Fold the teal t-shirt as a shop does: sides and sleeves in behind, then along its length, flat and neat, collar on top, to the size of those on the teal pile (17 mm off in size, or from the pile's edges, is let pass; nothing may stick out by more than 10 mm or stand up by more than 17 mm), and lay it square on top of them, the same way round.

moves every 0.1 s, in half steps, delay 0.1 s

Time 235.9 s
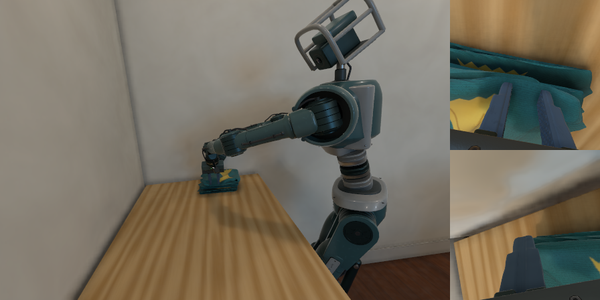C514 R469602586448575540583555506000e571545567 L480615544499595531400500499030e505545459

L500508504
L500508504
L499506507499500498500
L500506509
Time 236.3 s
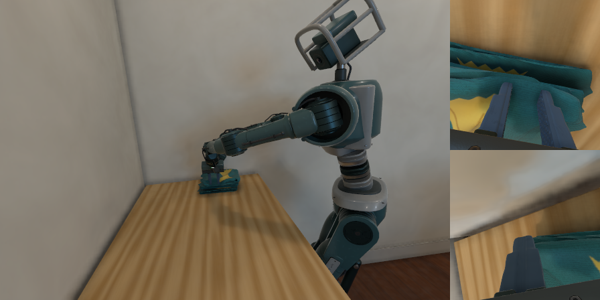C514 R469602586448575540583555506000e571545567 L480615544500595531400500499030e506545460

L501506511
L500504509
L500504509
L501504511
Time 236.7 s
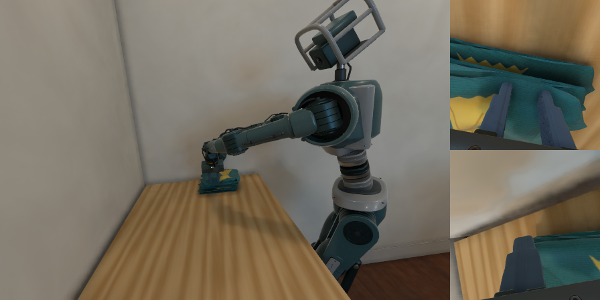C514 R469602586448575540583555506000e571545567 L479615546500595530400501498029e507545462

L501504511
L500504509
L501504506
L501504506500500500500
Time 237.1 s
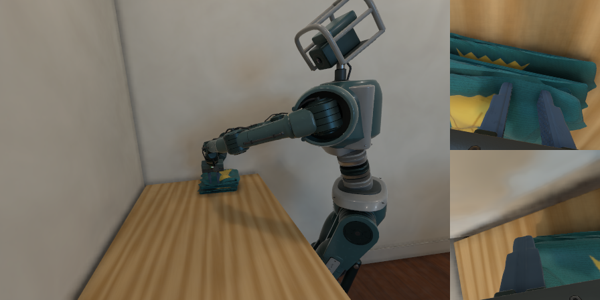C514 R469602586448575540583555506000e571545567 L479615547500595530400500498029e508545464

L501506506
hold
L502504503
hold
hold
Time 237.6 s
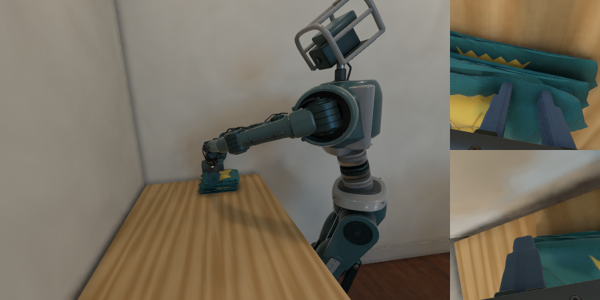C514 R469602586448575540583555506000e571545567 L479615548500595530400500498029e509545465

L501500502
L501494502503500501500
L501486502
L501482502
L500480500
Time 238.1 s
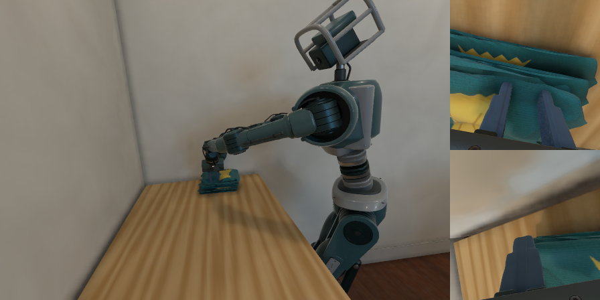C514 R469602587448575540583555506000e571545567 L480613548499595531400500498030e508544463

L500478500
L502476499
L506474499
L508474498
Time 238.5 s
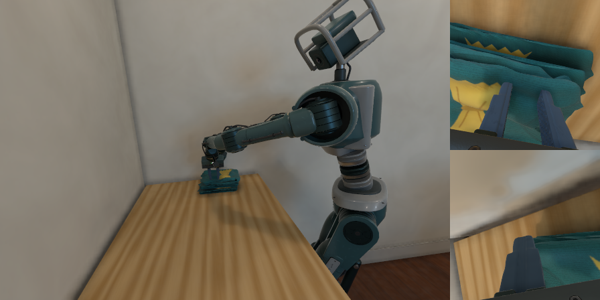C514 R469602587448575540583555506000e571545567 L480609548499595531400500498030e506542462

L511476499
L512482498
L517486497
L521490497
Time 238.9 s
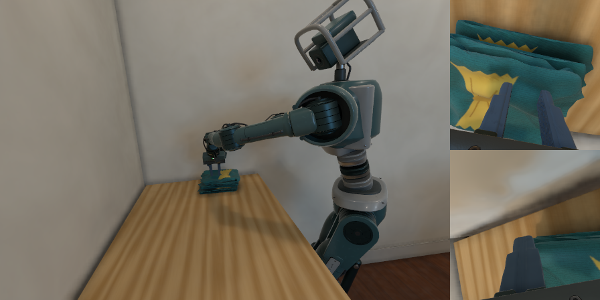C514 R469602587448575540583555506000e571545567 L482604547500595531400500498030e504540460

L524490498
L527492499
L530496500
L527498499
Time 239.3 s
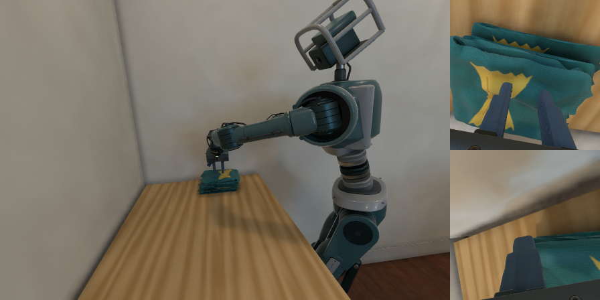C514 R469602587448575540583555506000e571545567 L487601547500595531400500498030e503539457

L524500498
L522502499e497496495
L522504499e497494499
L521504500
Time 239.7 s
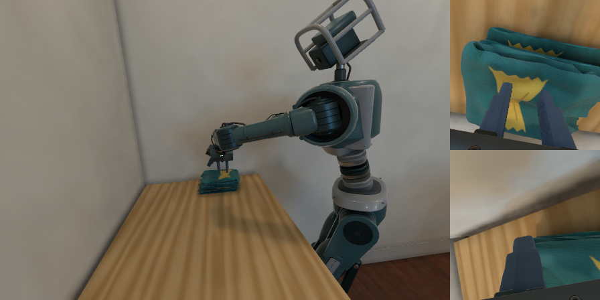C514 R469602586448575540583555506000e571545567 L493601546500595531400500498030e502538456

L519504501
L516506500
L514504501
hold
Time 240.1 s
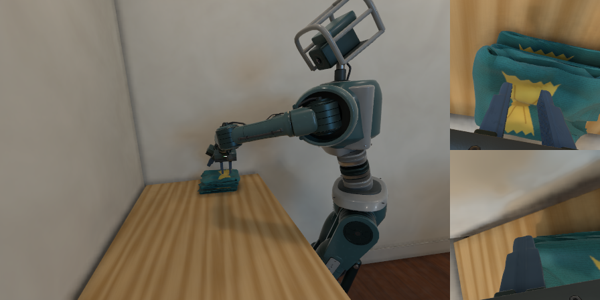C514 R469602587448575540583555506000e571545568 L497602546500595531400500498030e502538456

hold
L500502500
hold
L500500500
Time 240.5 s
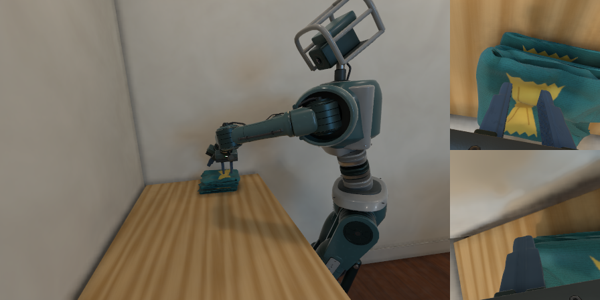C514 R469602587448575540583555506000e571545568 L498603547500595531400500498030e502539456

hold
L500502500
L500510500501500502500
L500518500
L500522500
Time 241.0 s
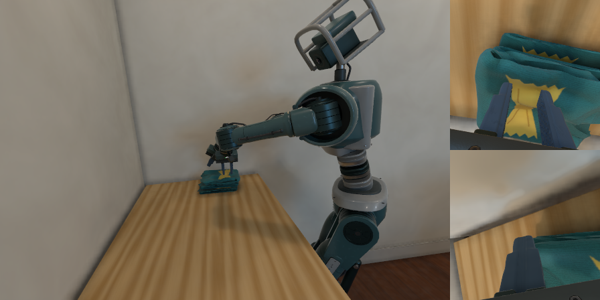C514 R469602587448575540583555506000e571545568 L498604547499595531400500498030e502539456

L499526503
L499528503
L500530500
L499532498
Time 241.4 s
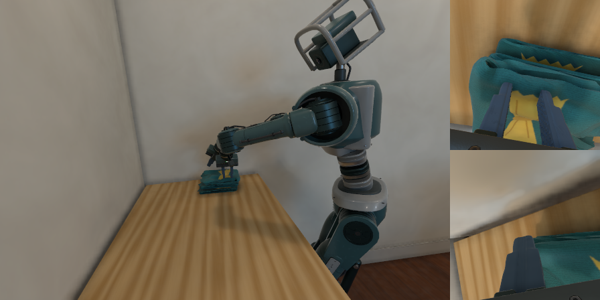C514 R469602587448575540583555506000e571545568 L498610547499595531400500498030e503542456

L500530500
L500528500
L500524500
L501518497
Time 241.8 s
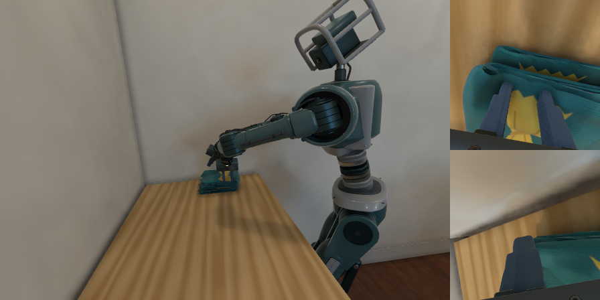C514 R469602586448575540583555506000e571545568 L498615547499595532400500498030e505545457

L500516496
L500514496
L500512496
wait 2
L500510496
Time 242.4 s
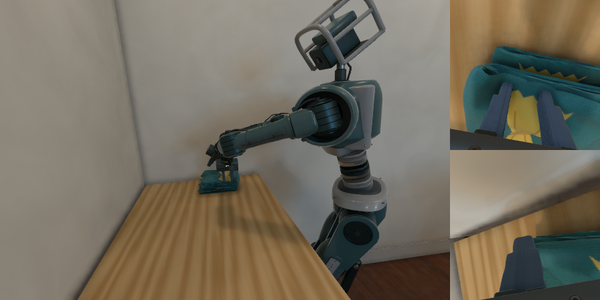C514 R469602586448575540583555506000e571545567 L498614547499595532400500498030e504545456

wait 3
L500506496497500499500
R500502500499500498500 L500500496496500500500
R499502498 L501494497
L501488497
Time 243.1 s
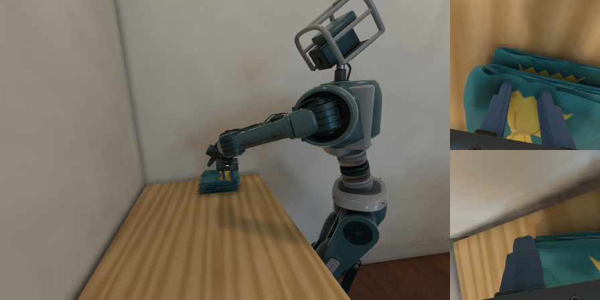C514 R469602586448576540584554505000e571545567 L498614546499595531400500498030e504545456

R501502497499500498500 L499484498
R501502497 L497482499
R501502497496500497500 L497480502502500499500
R501502497 L494478501
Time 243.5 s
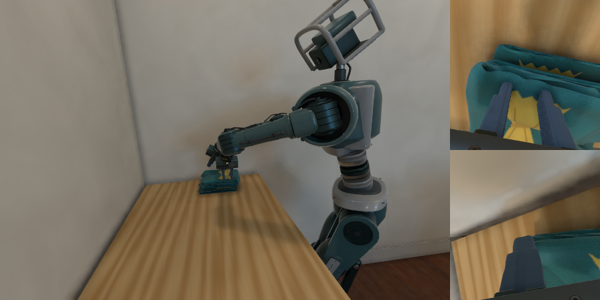C514 R469602586449576539584554505000e570545567 L498611546499595530400500498030e504543456

R500502496497500499500 L491476500503500501500
R500504496496498497500 L488478502504500500500
R500504496 L485482502
R500502496496500497500 L482488501503500501500
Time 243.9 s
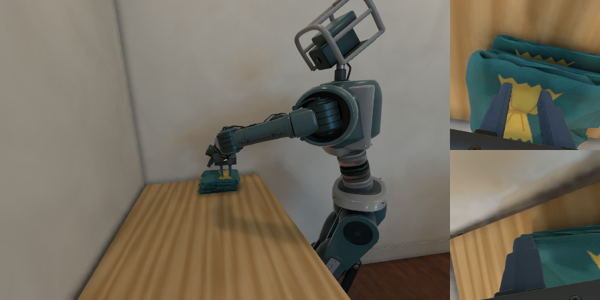C514 R469603585450578537585552504000e570545566 L496606546500594533400500498030e503542455

R502502495496500497500 L480492502504500500500
R500502496 L479494503504500500500
R500504496497498499500 L476496502504500500500
R501504497496498497500 L474496503504500500500
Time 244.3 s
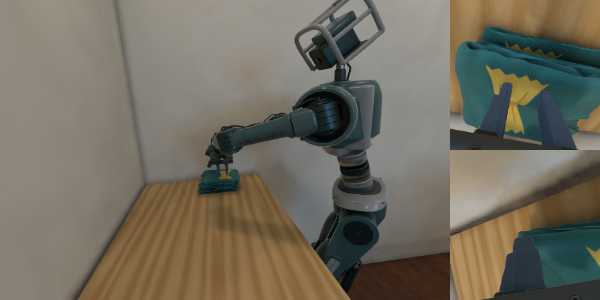C514 R469603584451580535586552504000e570545566 L491604547499594535400500499030e502541454

R502502499 L472498504504498500500
R500502496499500498500 L474498503504500500500
R500502496499500498500 L476500502504500500500
L476502502504500500500
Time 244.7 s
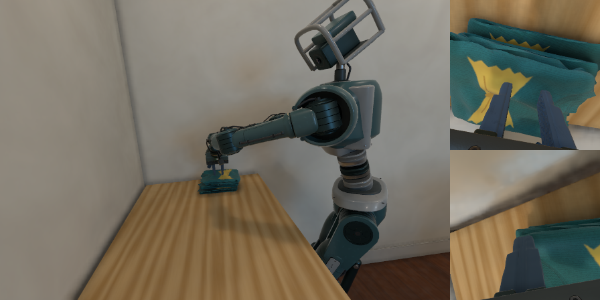C514 R469604583452581534586550503000e569545565 L485603547500592538400500498030e502542454

R500500500497500499500 L477508504503500501500
R500500500 L476512502503500501500
R500502500 L480514502
R500506500 L485516502
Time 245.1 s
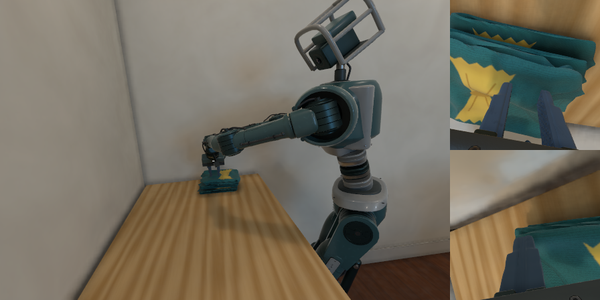C514 R469604583452582532587550502000e569545565 L480605548499591541400500498030e503543455

R500510500 L492516502
R500512500 L496514500
R500514500 L497514499
R500514500 L499516498
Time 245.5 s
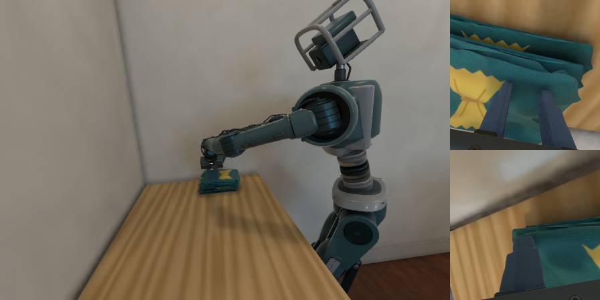C514 R469606583452582533587550503000e569546564 L478608548499591541400500498030e504545456

R500512500 L500516500
L500514500
R500502500 L500508500
R500502500 L501504497
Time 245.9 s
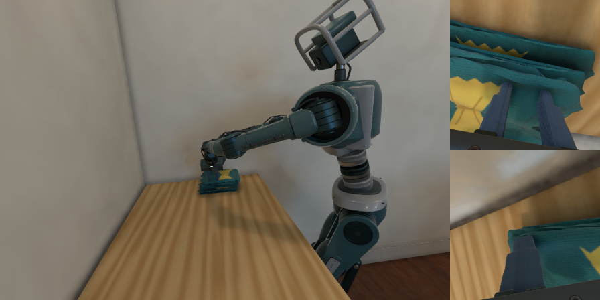C514 R469608583452582533587550503000e569547563 L478611548499591541400500498030e505546457

R499502503
R500502504 L500502496
R501502506 L499500494
R502502508 L499502494
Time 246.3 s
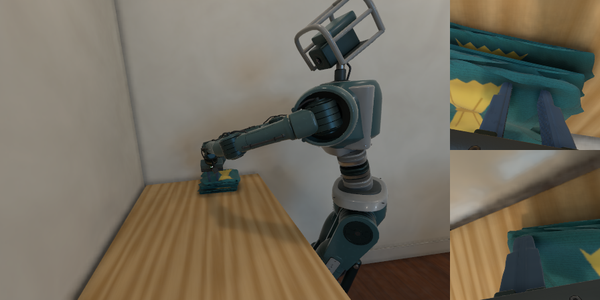C514 R469609584452582532587550503000e568547563 L478612548499591541400500498030e505547456

R499502507 L499502494
R498502505 L499502494e494492494
R499502503 Le496494493
L501500497
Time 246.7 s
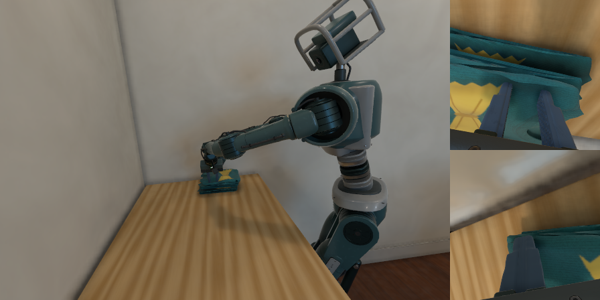C514 R469609585452582533587550503000e568547563 L478612546499591541400500498030e504546455

hold
hold
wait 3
R498502501
R499506503
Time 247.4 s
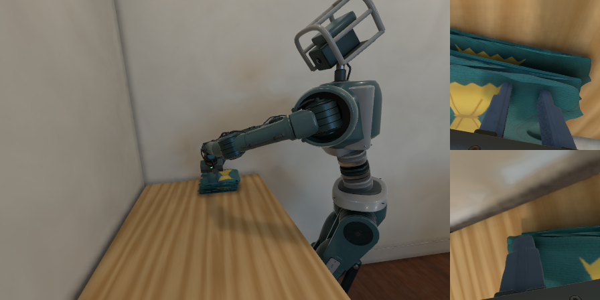C514 R469609585452582533587550503000e568547563 L478612546499591541400500498030e504546454

R499512503
R498514501
R500516500
R500516500
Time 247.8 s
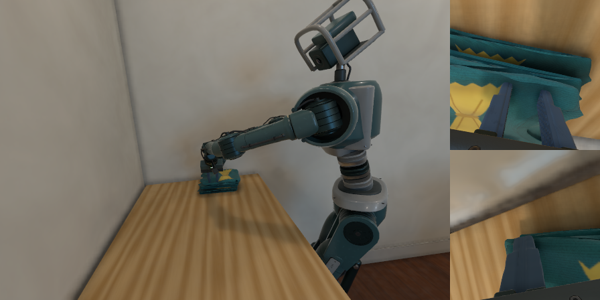C514 R469611586452582533587550502000e568548561 L478612546499591541400500498030e504546454

R499514503
R499510503
hold
R502504499
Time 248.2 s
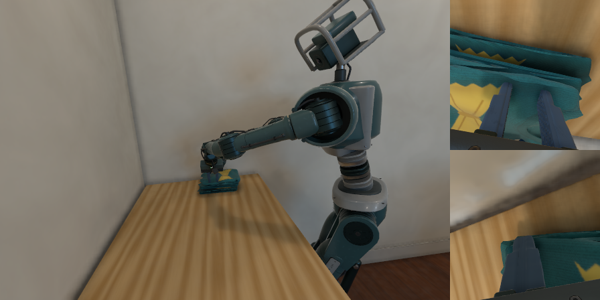C514 R468613586452581533587550503000e567549559 L478612546499591541400500498030e504546454

hold
R501506502
hold
R500506500
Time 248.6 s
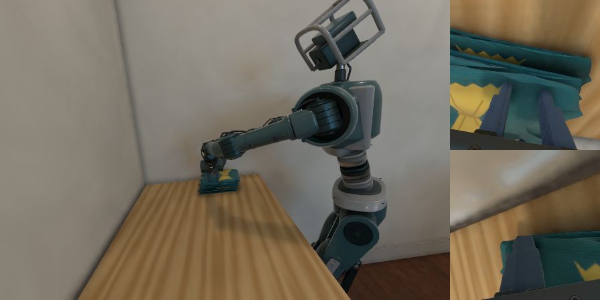C514 R469613586452581533586550503000e567549560 L478612546499591541400500498030e504546454

hold
hold
hold
R501500502 L498494501503500501500
R501494502502498499500 L498488501504500500500
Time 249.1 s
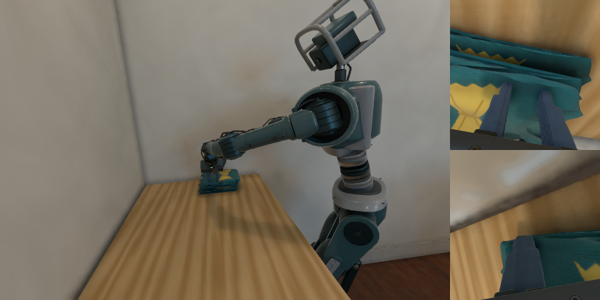C514 R468613586452581533586550503000e567549559 L478612546499591541400500498030e504546454

R502490499 L499484498
R502486499 L502484499
R503482501 L500482500
R503480498 L500480500
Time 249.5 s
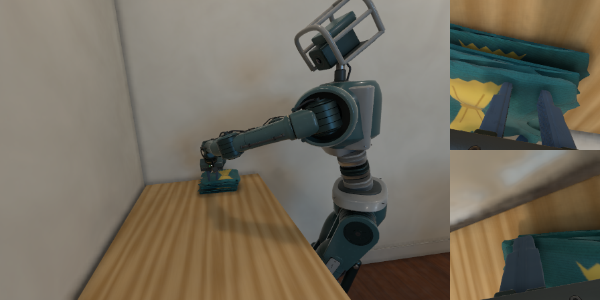C514 R469611586452581533587550504000e568548562 L478609546499590543400500498030e503545452

R506480499499500498500 L501478497
R509480500499500498510 L502480495
R511480499499502494506 L505480493
R515482498500502491504 L507478492
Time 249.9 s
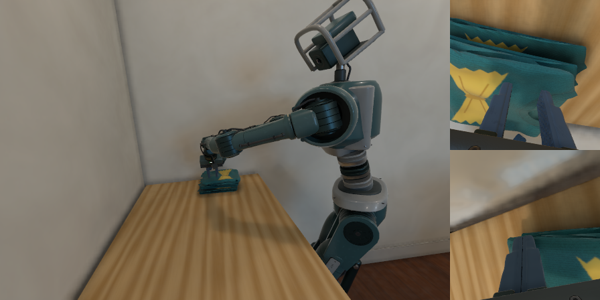C514 R470607586453582532587549504004e570547565 L479605545499590543400500498030e501543451

R516484496500500488500 L508478489
R520488498502502487508 L508478486
R520492498501502486500 L509478488
R522494499500502484504 L509478488
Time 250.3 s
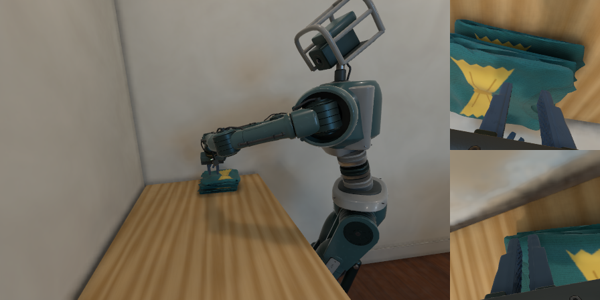C514 R474604585460585533591542503010e570544567 L480600543499590543400500498030e499541447

R524496498500502479500 L512478489e491482484
R526496497500502479504 L510478490
R527496499500502479500 L510478490
R528498501500502479504 L511478491
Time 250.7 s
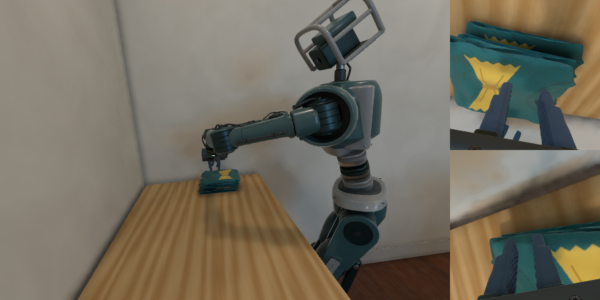C514 R479603584472590534596529501018e568542566 L483595540499590543400500498030e498538444

R525498500500502479500 L512478493
R522500499499502482500 L512480493
R521502500501502486500 L512482493
R522504502502502487505 L512482493
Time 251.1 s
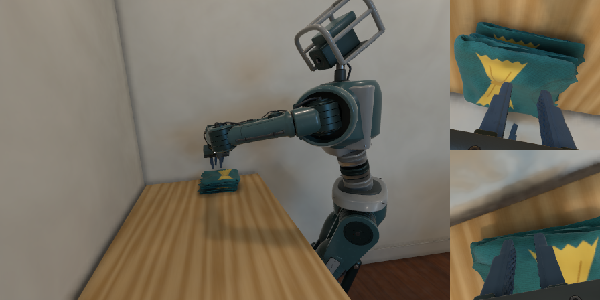C514 R484602584486593534599515500022e566541563 L485590538499590543400500498030e497536441

R519506501500500488500 L513482495
R517508502500500488500 L513484495
R516508500500502491500 L511486496
R516508500500502491503 L510488494
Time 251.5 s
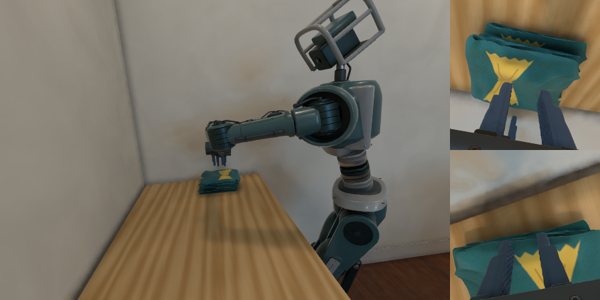C514 R488604585495594534600506500027e565541562 L488587537500591542400500498030e496534439

R514508501501500493500 L510488497
R510508501501500493500 L508490498
R505506502 L506494499
R502502499
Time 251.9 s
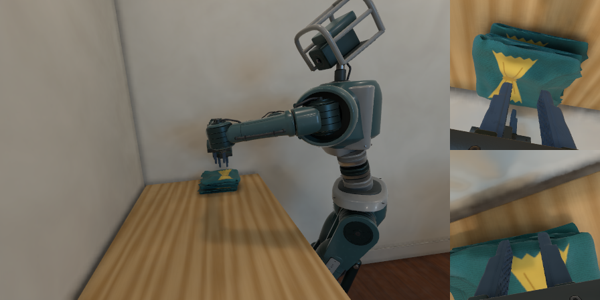C514 R491605585500594534600500499030e565541561 L490584536500591542400500498030e495533438

L500500500501500502500
hold
hold
hold
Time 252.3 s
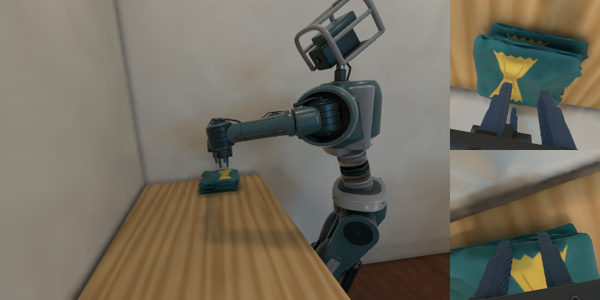C514 R492605585501594534600499499030e565541561 L490584536499590543400500498030e495533438

R501506502
R501512502499502503500
R501518502
R499522503
R499524503
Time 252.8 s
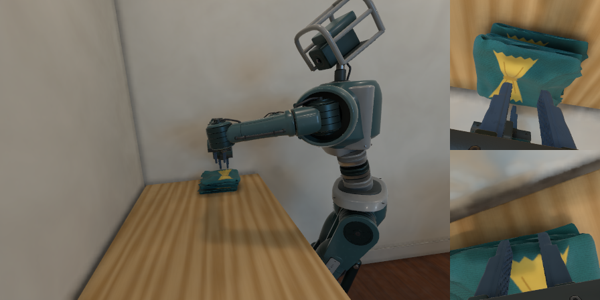C514 R492608585500594534600501498030e565543561 L491584536499590543400500498030e495533438

R501524502
R503524501
R501524502
R501520502
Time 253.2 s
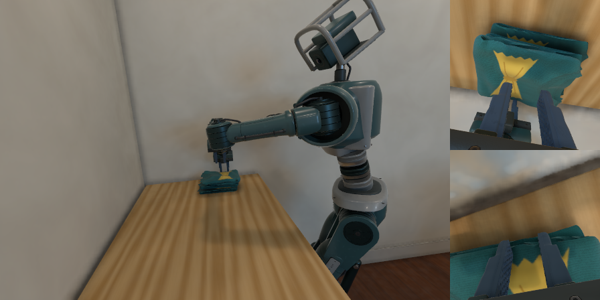C514 R492613586500594534600501498030e565545558 L491584536499590543400500498030e495533438

R501516502
hold
hold
R501510502
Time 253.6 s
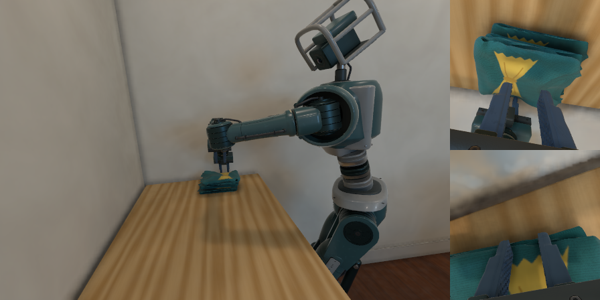C514 R492615586500594534600501498030e564546557 L491584536499590543400499498030e495533438

hold
hold
R502508499
hold
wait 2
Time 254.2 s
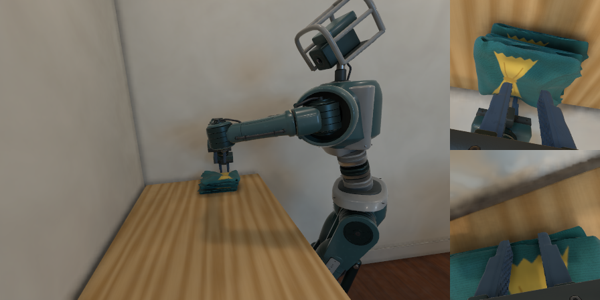C514 R492615586500594534600501498030e564546557 L491584536499590543400500498030e495533438

hold
R502502499499500498500
R502496499
R502490499
R502484499500500500497
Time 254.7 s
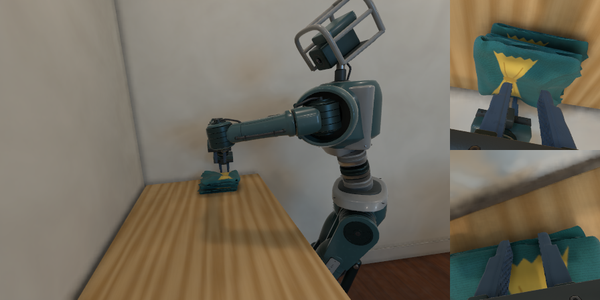C514 R492614586501594534600500498030e564545557 L491584536499590543400500498030e495533438

R503480498
R503480498498500501500
R503480496499500503500
R504480495500500504500
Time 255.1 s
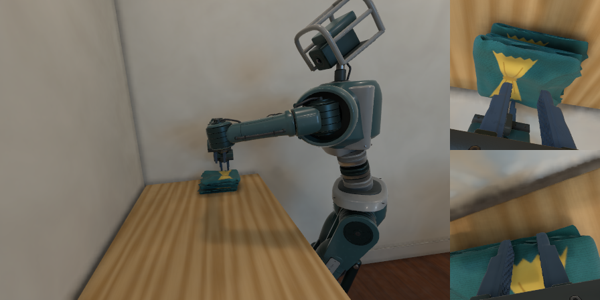C514 R493610585500594534600500498027e566544561 L491584536499590543400500498030e495533438

R510480497499498507500
R517480497500498509496
R523482496499500510500
R525484495498500513494
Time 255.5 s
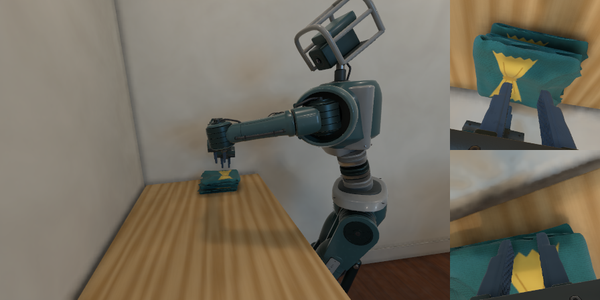C514 R495606584495594534600506499026e572543569 L490584536499590543400500498030e495533438

R526488497499498514500
R526494497500498516496
R527498499498498517500
R530502500499498519495
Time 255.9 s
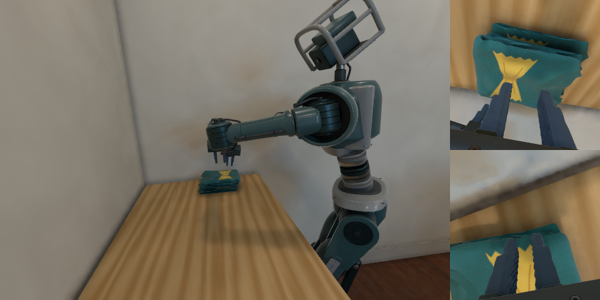C514 R500603584485593534599516500016e582544579 L491584536499590543400500498030e495533438

R531504503498498522500
R533504502498498522497
R533504502499498523500
R530506501497498524494
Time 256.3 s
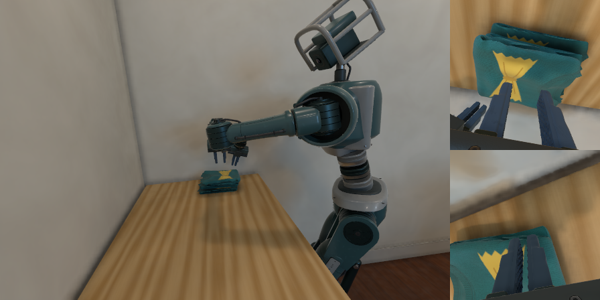C514 R507603584470590533595532501006e595547587 L491584536499590543400500498030e495533438

R527508503496498523500e558504523
R524510503498498522500
R523514501499498523500
R522520502499498523500
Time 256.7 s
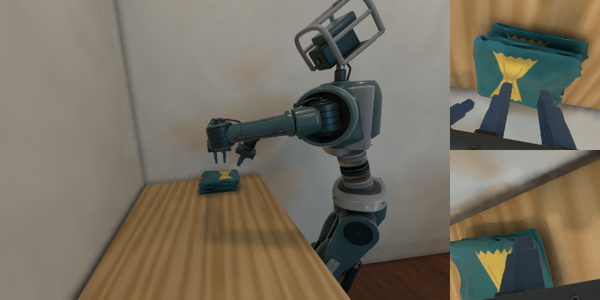C514 R513605585454583531588548502000e608548592 L491584536499590543400500498030e495533438

R520524503498498522500
R515528503497498520500
R511528503499498519500
R507528501500498516500
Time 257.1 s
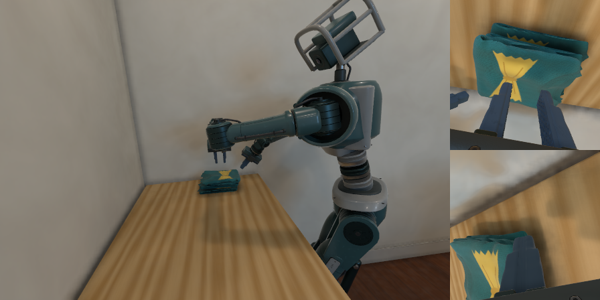C514 R517610585441575530579562503000e619552593 L491584536499590543400500498030e495533438

R503526501500498512500
R499526503500500509500
R495524503499500507500
R494524501499500507500
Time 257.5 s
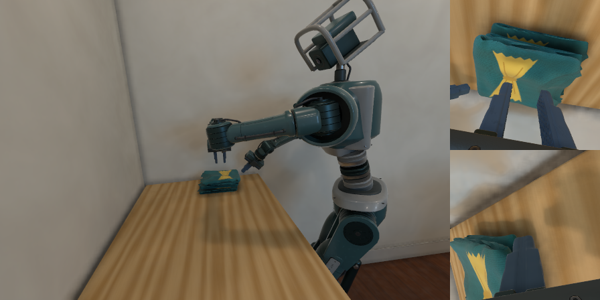C514 R518616586433569529572569504000e623556592 L491584536499590543400500498030e495533438

R493520499
R493518499499500503500
R489512501
R489510501
